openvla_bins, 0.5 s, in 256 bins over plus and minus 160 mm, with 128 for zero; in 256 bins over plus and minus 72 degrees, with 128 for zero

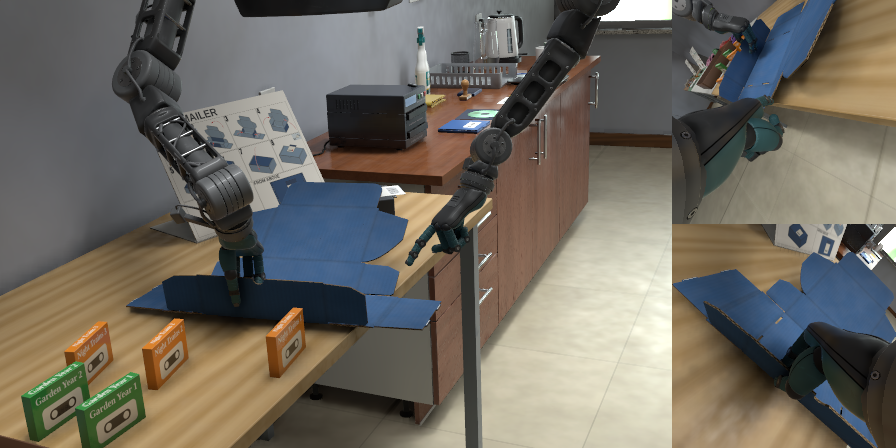R -171 129 1559, 3 99 12, 16 -13 98, 0, tips 15 33 122, 21 47 125, 4 46 123, -11 40 115. L 233 69 1705, 19 96 22, 89 -27 38, 0, tips 26 -84 87, 27 -143 97, 5 -40 64, -10 -37 58. Base. Camera 644, -7 -95 -31

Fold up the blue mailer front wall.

129 136 130 129 128 127 0 128 128 128 128 128 128 128 128 128 128 128 128 128 128 128 128 128 128 0 128 128 128 128 128 128 128 128 128 128 128 128 128 128 128
